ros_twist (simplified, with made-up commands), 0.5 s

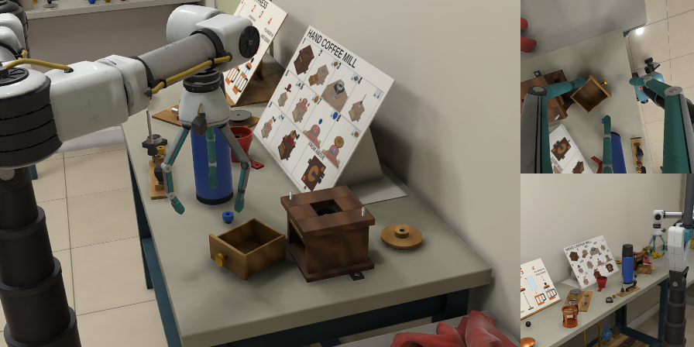R 298 -406 163, -1 0 -100, -55 84 0, 98, tips 0 -55 200, 48 28 200, -48 28 200. Base. Camera -61 -1370 733, 38 80 -46, 89 -45 -4

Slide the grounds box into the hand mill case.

twist: {linear: {x: 0.031, y: 0.028, z: -0.082}, angular: {x: 0.00, y: 0.00, z: 0.25}}
gripper: {position: 0.053}
thumb: {thumb_x: 0.000, thumb_y: 0.040, thumb_z: 0.000}
index: {index_x: -0.034, index_y: -0.019, index_z: 0.000}
middle: {middle_x: 0.034, middle_y: -0.019, middle_z: 0.000}
cmd_vel: {linear: {x: 0.000, y: 0.000}, angular: {z: 0.000}}
